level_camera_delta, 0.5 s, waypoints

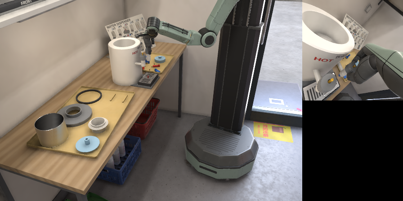R -42 668 1615, 4 99 15, -22 -14 97, 20, tips 18 29 148, 21 83 150, 8 54 84, -13 50 75. Base. Camera 1683, -2 55 83, 100 4 0

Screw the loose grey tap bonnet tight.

R499500500500500500492t479507500i521493500m500500499r500500500 B500500500
